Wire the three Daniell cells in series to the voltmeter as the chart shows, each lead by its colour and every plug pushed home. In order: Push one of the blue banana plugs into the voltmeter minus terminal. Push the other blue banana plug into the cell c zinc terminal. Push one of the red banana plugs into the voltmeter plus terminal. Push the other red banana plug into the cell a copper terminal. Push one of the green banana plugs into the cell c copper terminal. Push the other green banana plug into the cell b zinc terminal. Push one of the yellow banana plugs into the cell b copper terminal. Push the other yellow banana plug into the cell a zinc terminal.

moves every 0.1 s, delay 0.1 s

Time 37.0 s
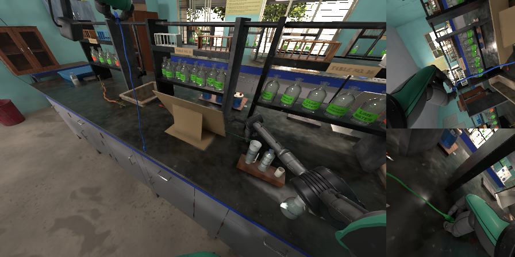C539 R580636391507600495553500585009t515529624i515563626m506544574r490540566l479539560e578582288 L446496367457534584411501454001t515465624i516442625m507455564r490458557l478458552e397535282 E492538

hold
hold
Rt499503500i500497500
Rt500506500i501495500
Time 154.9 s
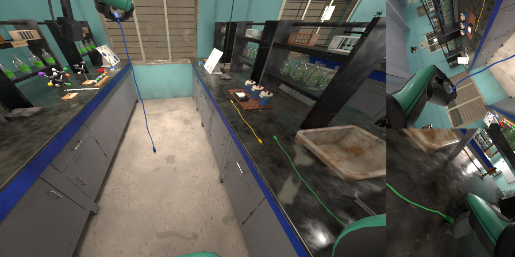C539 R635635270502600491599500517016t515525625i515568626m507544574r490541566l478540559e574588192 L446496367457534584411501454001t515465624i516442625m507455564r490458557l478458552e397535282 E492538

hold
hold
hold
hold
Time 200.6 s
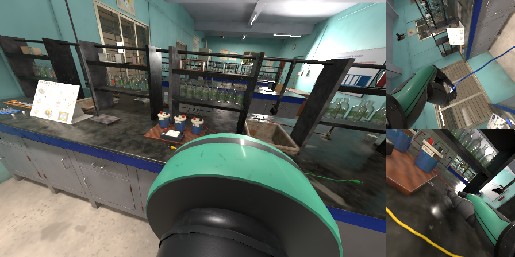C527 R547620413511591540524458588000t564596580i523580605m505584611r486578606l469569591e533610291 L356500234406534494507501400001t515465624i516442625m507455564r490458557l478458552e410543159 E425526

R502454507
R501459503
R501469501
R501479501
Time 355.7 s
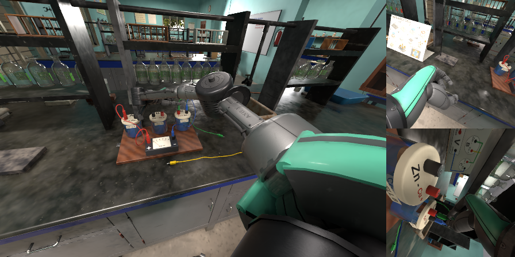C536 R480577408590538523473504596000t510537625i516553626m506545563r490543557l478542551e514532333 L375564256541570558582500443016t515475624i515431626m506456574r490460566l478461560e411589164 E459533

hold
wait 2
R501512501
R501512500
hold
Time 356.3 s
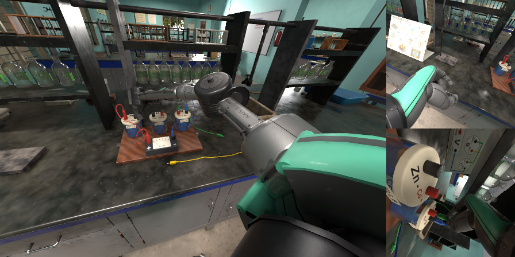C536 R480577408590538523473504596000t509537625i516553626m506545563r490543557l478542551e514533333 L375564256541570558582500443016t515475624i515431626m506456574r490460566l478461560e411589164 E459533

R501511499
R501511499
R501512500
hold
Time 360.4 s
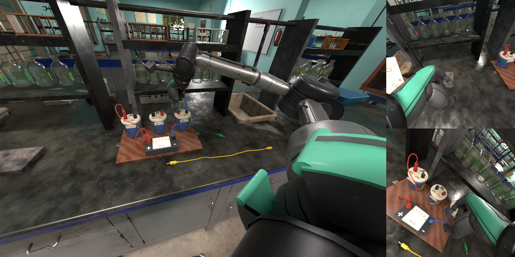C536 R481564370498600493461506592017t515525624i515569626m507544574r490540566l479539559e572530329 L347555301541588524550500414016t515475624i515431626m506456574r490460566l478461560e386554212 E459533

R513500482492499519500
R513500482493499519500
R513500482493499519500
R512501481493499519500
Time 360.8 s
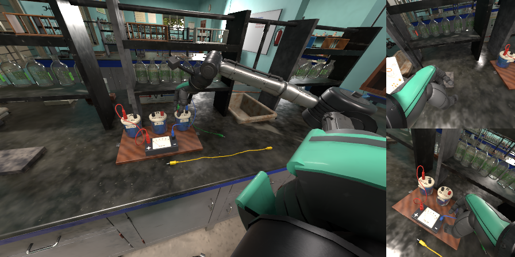C536 R485564362472595484460504591017t515525624i515569626m507544574r490540566l479539559e586534319 L347555301541588524550500414016t515475624i515431626m506456574r490460566l478461560e386554212 E459533

R512501482493499519500
R512501483493499518500
R511502484493499517500
R509502487494499515500e517509476
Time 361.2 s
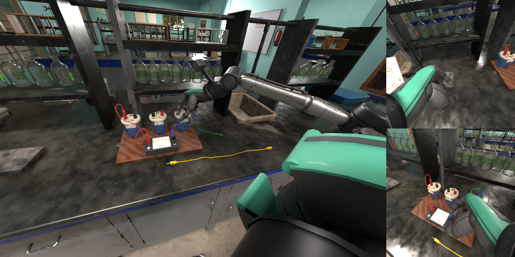C536 R488564354449582475458502591017t515525624i515569626m507544574r490540566l479539559e598538307 L347555301541588524550500414016t515475624i515431626m506456574r490460566l478461560e386554212 E459533

R506501492496500511500e512508482
R503500496497500508500e507505489
R501500499498500505500e504502494
R501501500499500503500
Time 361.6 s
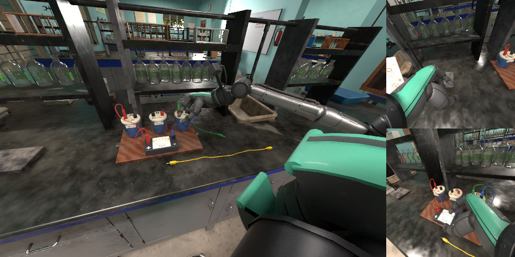C536 R490564351438572470457501590017t515525624i515569626m507544574r490540566l479539559e603541299 L347555301541588524550500414016t515475624i515431626m506456574r490460566l478461560e386554212 E459533

hold
R500500500
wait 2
B500499498
B500498492
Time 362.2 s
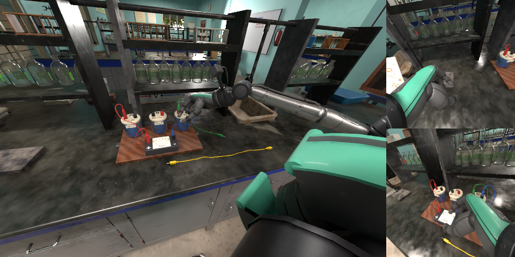C536 R490564351436571470457500591017t515525624i515569626m507544574r490540566l479539559e603541298 L347555301541588524550500414016t515475624i515431626m506456574r490460566l478461560e386554212 E459533

B499497483
B499496473
B499494464
B499492455
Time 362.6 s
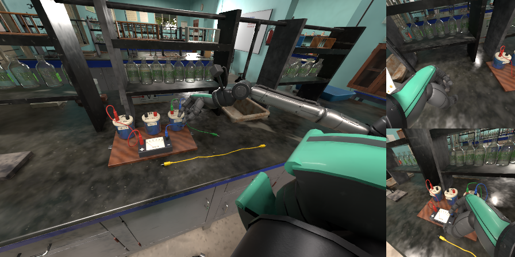C536 R490564351436571470457500590017t515525624i515569626m507544574r490540566l479539559e602541299 L347555301541588524550500414016t515475624i515431626m506456574r490460566l478461560e386554210 E459533

B498491447
B498490440
B497488433
B497487426
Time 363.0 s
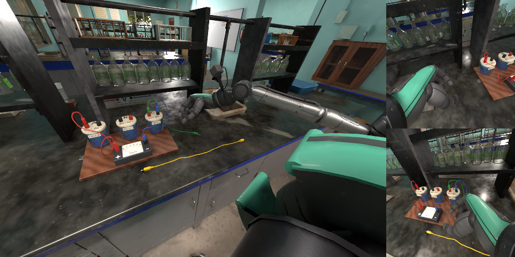C536 R490564351436571470457500590017t515525624i515569626m507544574r490540566l479539559e601541300 L347555301541588524550500414016t515475624i515431626m506456574r490460566l478461560e386554209 E459533

B497487421
B497486418
B496485415
B496485412
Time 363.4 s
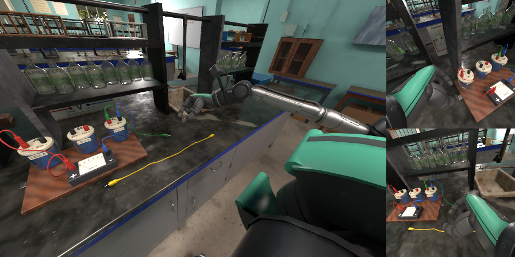C536 R490564351436571470457500590017t515525624i515569626m507544574r490540566l479539559e601541300 L347555301541588524550500414016t515475624i515431626m506456574r490460566l478461560e386554208 E459533

B496486411
B497485412
B497485414
B497485416
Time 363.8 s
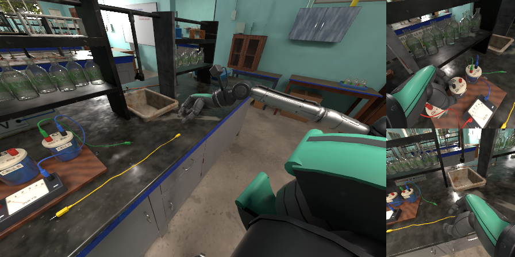C536 R490564351436571470457500590017t515525624i515569626m507544574r490540566l479539559e600541301 L347555301541588524550500414016t515475624i515431626m506456574r490460566l478461560e385554208 E459533

B496486419
B497487423
B497488428
B497489435
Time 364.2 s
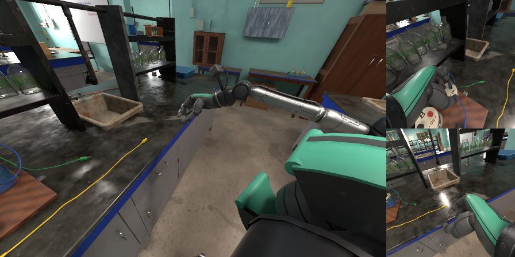C536 R490564351436571470457500590017t515525624i515569626m507544574r490540566l479539559e601541300 L347555301541588524550500414016t515475624i515431626m506456574r490460566l478461560e385554208 E459533

B498490442
B499492450
B499493458
B498494468
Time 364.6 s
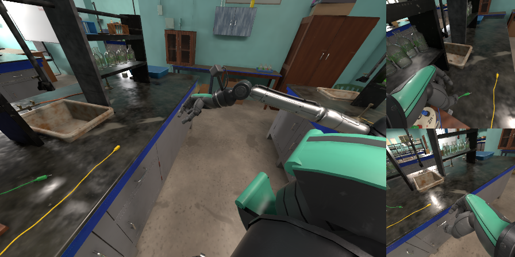C536 R490564351436571470457500591017t515525624i515569626m507544574r490540566l479539559e602541299 L347555301541588524550500414016t515475624i515431626m506456574r490460566l478461560e385554210 E459533

B499496477
B500498486
hold
hold
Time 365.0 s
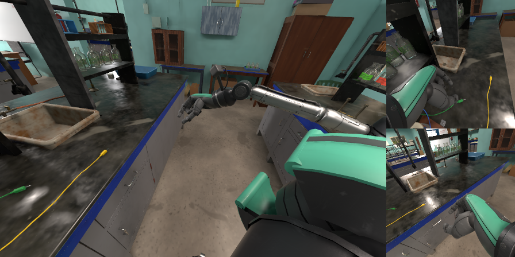C536 R490564351436571470457500591017t515525624i515569626m507544574r490540566l479539559e603541298 L347555301540588524550500414016t515475624i515431626m506456574r490460566l478461560e385554212 E459533

hold
hold
hold
hold
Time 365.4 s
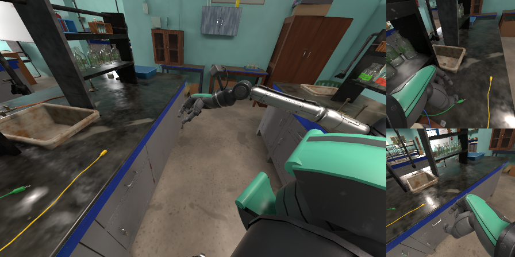C536 R490564351436571470457500590017t515525624i515569626m507544574r490540566l479539559e603541298 L347555301541588524550500414016t515475624i515431626m506456574r490460566l478461560e386554212 E459533

hold
hold
E510499
E531498
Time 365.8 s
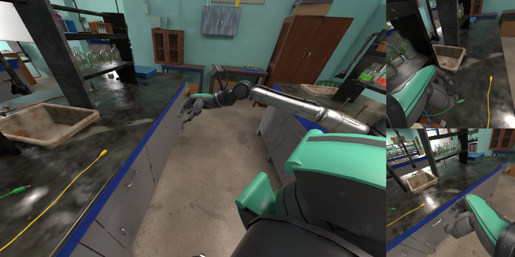C536 R490564351436571470457500591017t515525624i515569626m507544574r490540566l479539559e604541298 L347555301541588524550500414016t515475624i515431626m506456574r490460566l478461560e386554212 E459533

E562497
E594496
E623495
E646494
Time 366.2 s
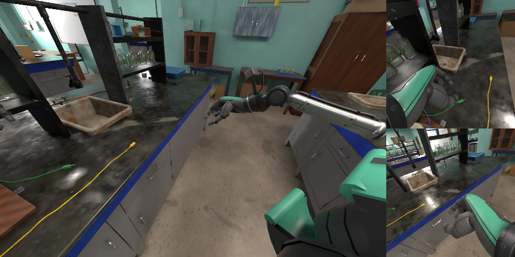C536 R521564349431571487481500598017t515525624i515569626m507544574r490540566l479539559e617541269 L370555336545588513527500404016t515475624i515431626m506456574r490460566l478461560e385554240 E474532

E662493
E669492
E667492
E655493
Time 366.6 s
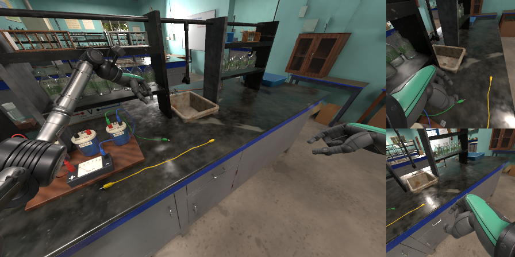C535 R589564308437571532545500589017t515525624i515569626m507544574r490540566l479539559e617541187 L462555390544588483463500407016t515475624i515431626m506456574r490460566l478461560e415554305 E511531

E636494
E609495
E576497
hold
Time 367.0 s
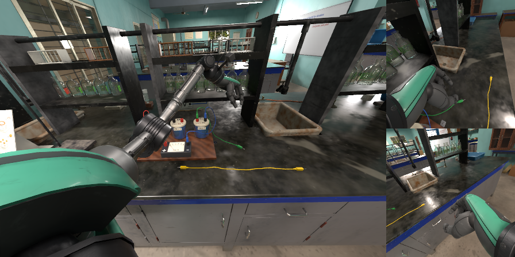C532 R618565247463571560585500552017t515525624i515569626m507544574r490540566l479539559e577542129 L553556384528588462420500441016t515475624i515431626m506456574r490460566l478461560e468555336 E543529

hold
hold
hold
hold
hold
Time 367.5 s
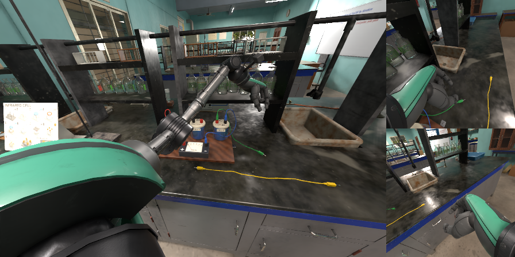C532 R619565234470571563590500543017t515525624i515569626m507544574r490540566l479539559e567542121 L568556377524588460414500449016t515475624i515431626m506456574r490460566l478461560e479555338 E549529

hold
L499512500
L498526500
L497541500
L497547500
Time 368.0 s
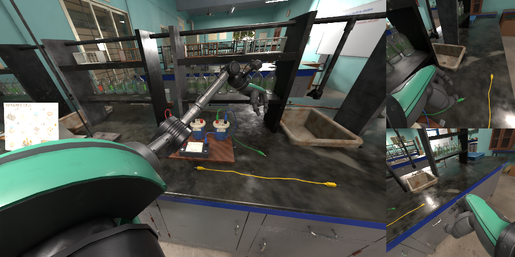C532 R619565234470571564590500543017t515525624i515569626m507544574r490540566l479539559e567542121 L568563377524588460414500449016t515475624i515431626m506456574r490460566l478461560e478558338 E549529

L497552500500501500500
L497553500
L498554500
L499553499
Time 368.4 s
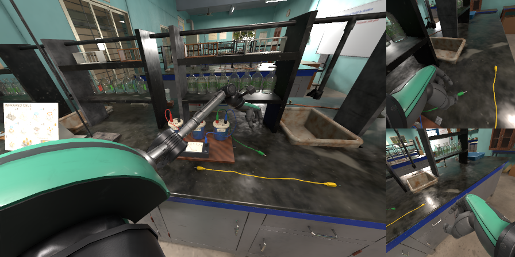C532 R619565234470571563590500543017t515525624i515569626m507544574r490540566l479539559e567542121 L567584377524588459414500450016t515475624i515431626m506456574r490460566l478461560e473568335 E549529

L500548498
L502543498
L506535497
L510528496
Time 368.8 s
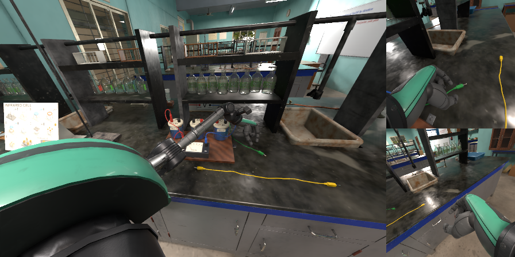C532 R619565234470571563590500543017t515525624i515569626m507544574r490540566l479539559e567542121 L567603377524588459413500450016t515475624i515431626m506456574r490460566l478461560e472575331 E549529

L510520495
L508514496
hold
L502502499
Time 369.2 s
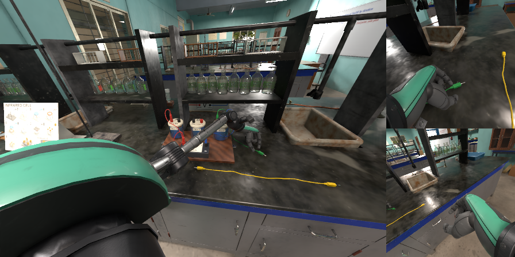C532 R619565234470571563590500543017t515525624i515569626m507544574r490540566l479539559e566542121 L571611375524588459413500450016t515475624i515431626m506456574r490460566l478461560e474578329 E549529

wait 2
L500500500
L502501500
L504503500
L505503500
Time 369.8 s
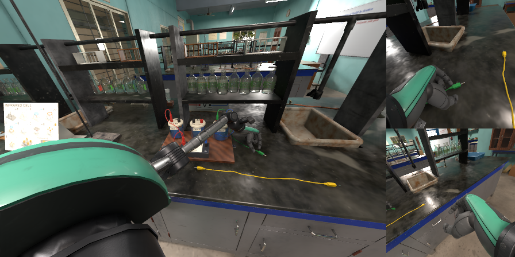C532 R619565234470571563590500543017t515525624i515569626m507544574r490540566l479539559e567542121 L571612375524588459414500450016t515475624i515431626m506456574r490460566l478461560e475578329 E549529

L505503499
L505503499
L504504499
L504503500
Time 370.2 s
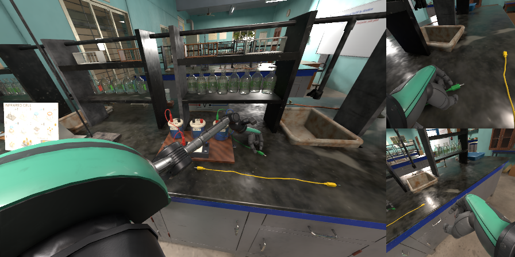C532 R619565234470571563590500543017t515525624i515569626m507544574r490540566l479539559e567542121 L573613374524588459413500450016t515475624i515431626m506456574r490460566l478461560e477578329 E549529

L504503500
L505503500
L505504499
L504503499
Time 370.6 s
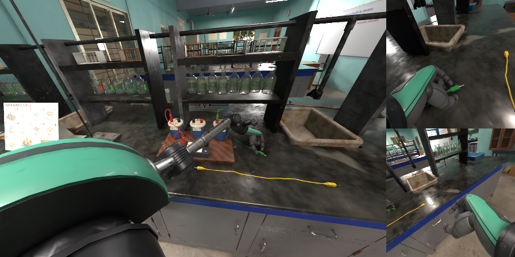C532 R619565234470571563590500543017t515525624i515569626m507544574r490540566l479539559e567542121 L575615374524588459414500450016t515475624i515431626m506456574r490460566l478461560e479578328 E549529

L502504500
L502503501
L502504500
L502504500
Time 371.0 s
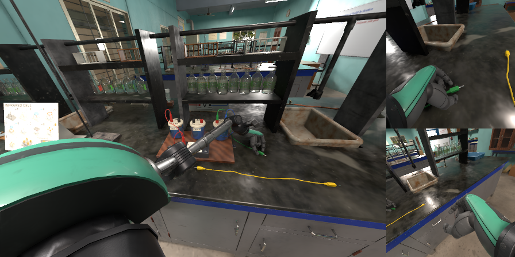C532 R619565234470571563590500543017t515525624i515569626m507544574r490540566l479539559e567542121 L577616374524588459414500450016t515475624i515431626m506456574r490460566l478461560e481577328 E549529

L502504500
L500500500
L499499499t499500500
hold
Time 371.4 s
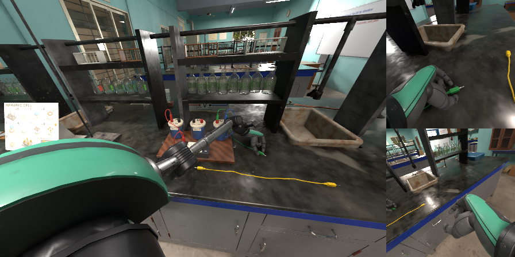C532 R619565234470571564590500543017t515525624i515569626m507544574r490540566l479539559e567542121 L577617375524588459414500450016t516475624i515432626m506456574r490460566l478461560e482577328 E549529

L500500500
hold
hold
Lt500497500i500505500
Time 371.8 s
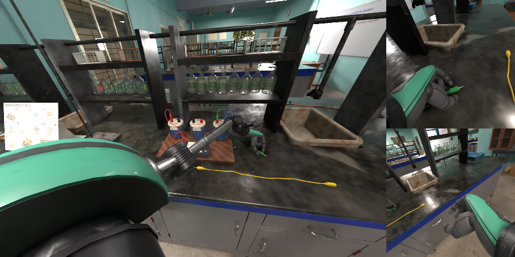C532 R619565234470571563590500543017t515525624i515569626m507544574r490540566l479539559e567542121 L577617374524588459414500450016t515475624i515431626m506456574r490460566l478461560e481577328 E549529

Lt500496500i500506500
Lt500496500
Lt500496500i500507499
Lt500497500i501506500
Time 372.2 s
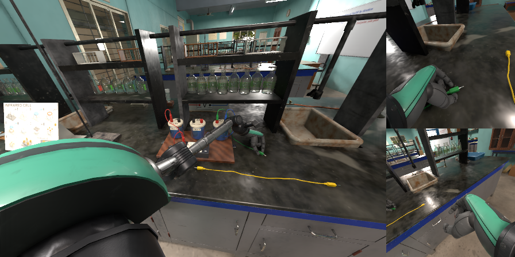C532 R619565234470571563590500543017t515525624i515569626m507544574r490540566l479539559e567542121 L577617374524588459414500450009t515471624i515437626m506456574r490460566l478461560e481577328 E549529

Lt500497500i501505500
Lt500496500i501505500
Li500506500
Li500503500
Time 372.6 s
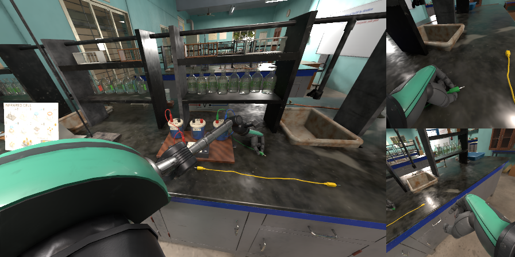C532 R619565234470571563590500543017t515525624i515569626m507544574r490540566l479539559e567542121 L577617374524588459414500450003t516468624i516443626m506456574r490460566l478461560e481577328 E549529

Lt500496499i501504498l501500499
Lt500491497i501508496m500500497r500500497l501500498
Lt501488496i502511495l501500497
Lt500491497i501508497m500500497r500500497
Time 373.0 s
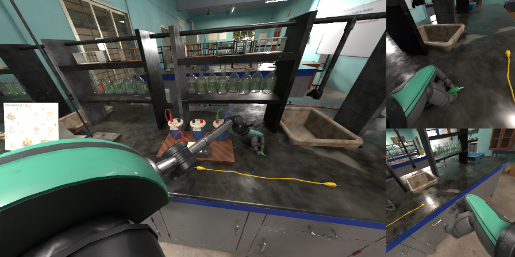C532 R619565234470571563590500543017t515525624i515569626m507544574r490540566l479539559e567542121 L577617374524588459414500450002t515467624i516444625m506456572r490460564l479461558e481577328 E549529

Lt500496499i501504499m500500497r500500497l500500497
Lm500500497r500500497
Lm500500497
Lr500499498l500499499
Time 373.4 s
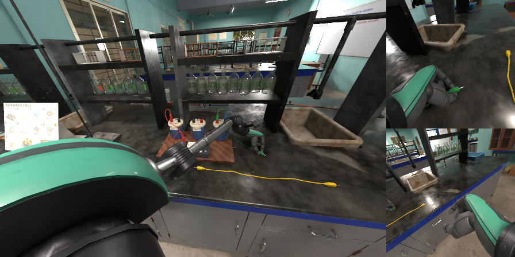C532 R619565234470571563590500543017t515525624i515569626m507544574r490540566l479539559e567542121 L577617374524588459414500450002t515467624i516444626m506456569r490460561l479461555e481577328 E549529

L500499500
L500491500t500494499i500507498m500500499l500499499
L500478500m500500498r499499499l500499499
L499463500502502500500t500492498i501507498r499499498
L499453499505504499500t501492498m500500498l500500499
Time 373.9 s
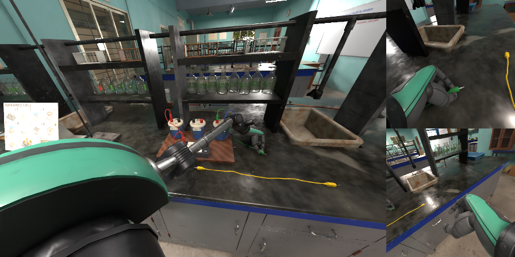C532 R619565234469571563590500543017t515525624i515569626m507544574r490540566l479539559e567542121 L577613374524588459414500450002t515467624i516444626m506456567r490459559l478459554e481577328 E549529

L498451499510507498500t501491497i501508497
L498455498513510497500t501490497i502510496m500500498r500499498l500500499
L497460499515511497500t501490497l500499498
L497464498515512497500t501493498i501507498
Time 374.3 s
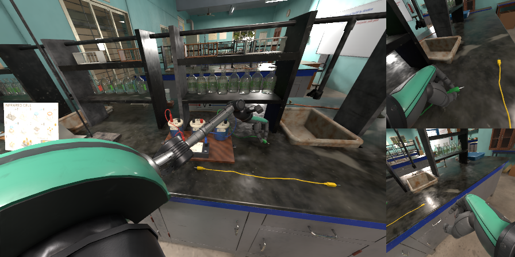C532 R619565234469571564590500543017t515525624i515569626m507544574r490540566l479539559e567542121 L576595374523592469410508458002t515467624i516445625m506456565r490458557l478459553e478573331 E549529

L497466499516512496500l501500500
L498466498516512496500r500500501
L497467498516511496500m500500501
L497467498515511497500
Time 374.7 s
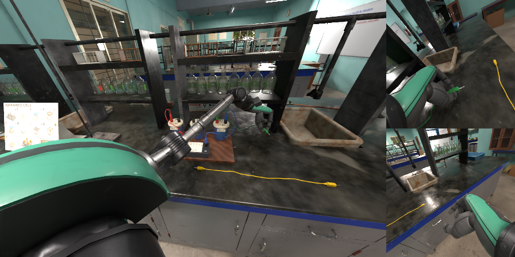C532 R619565234469571563590500543017t515525624i515569626m507544574r490540566l479539559e567542121 L575581374524596486405521477002t515467624i516444626m506456564r490457557l478459552e476570333 E549529

L496467499515511497500
L495467500516511496500
L493468500516511496500
L492468500516511497500
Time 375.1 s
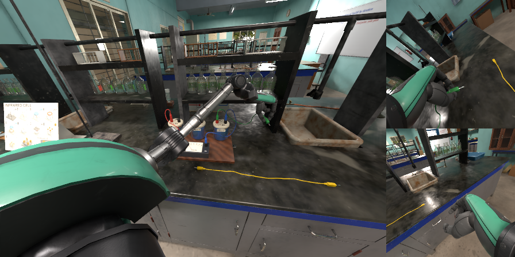C532 R619565234469571563590500543017t515525624i515569626m507544574r490540566l479539559e567542121 L574567375528596504404528497002t515467624i516444626m506456564r490457557l478459552e474566335 E549529

L490469501515512497500
L488472503515512497500
L485472504515511496500
L482473506516511496500
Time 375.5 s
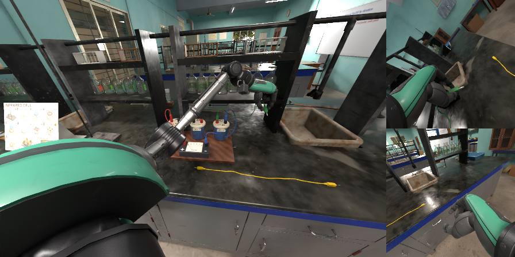C532 R619565234469571563590500543017t515525624i515569626m507544574r490540566l479539559e567542121 L570555376535592520407531519002t515467624i516444626m506456564r490457557l478459552e472563337 E549529

L479474507516511497500
L477476508516511497500
L473477509515511497500
L468479511515512496500
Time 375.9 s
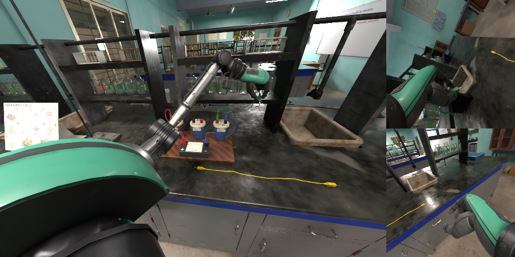C532 R619565234469571563590500543017t515525624i515569626m507544574r490540566l479539559e567542121 L563544379543583534413529540002t515467624i516444626m506456564r490457557l478459552e467560339 E549529

L463481514516512496500
L458483516516511497500t501491498i502509497m500500499
L454485518515511497500t501489497i502511496r500500499
L451486520515511497500t501488496i502513495m500499499l500500499e473493500
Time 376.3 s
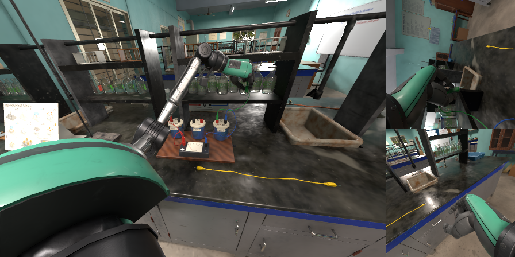C532 R619565234469571563590500543017t515525624i515569626m507544574r490540566l479539559e567542121 L548535385554572544422522559002t515467624i516444626m506456564r490457557l478459552e459559340 E549529

L450487521515511497500t502486495i502514494r500499499
L449487521516511497500t502485495i503515494
L449488521516511497500t502484495m500500499
L448490522515511497500i502515494
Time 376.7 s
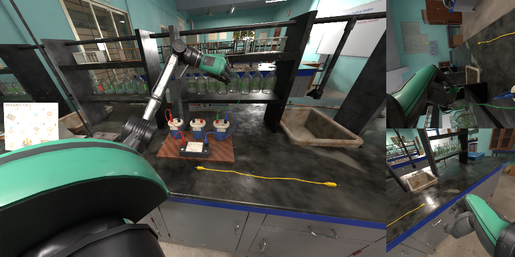C532 R619565234469571563590500543017t515525624i515569626m507544574r490540566l479539559e567542121 L529529393565558549434511574001t515467624i517445625m506455563r490457556l478459551e449556339 E549529

L453505521512509498500
L461525519507505499500
L469542517
L473547516
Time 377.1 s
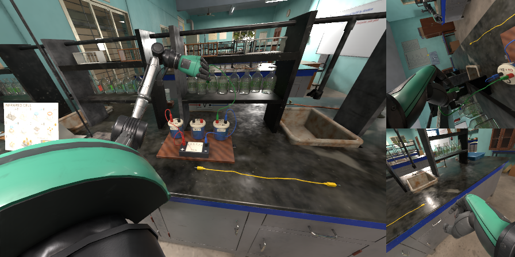C532 R619565234470571564590500543017t515525624i515569626m507544574r490540566l479539559e567542121 L510531402573547550443500582001t515466624i516445625m507455562r490457556l478459551e442555338 E549529

L475549515
L475550515
L475549514
L477546513
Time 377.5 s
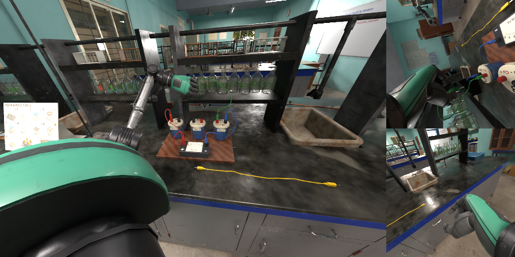C532 R619565234469571563590500543017t515525624i515569626m507544574r490540566l479539559e567542121 L500550408573547550443500582001t515466624i516445625m507455562r490457556l478459551e437562335 E549529

L481542510
L487537507
L493530504t502485495i503514494
L497522502t502487496i502513495
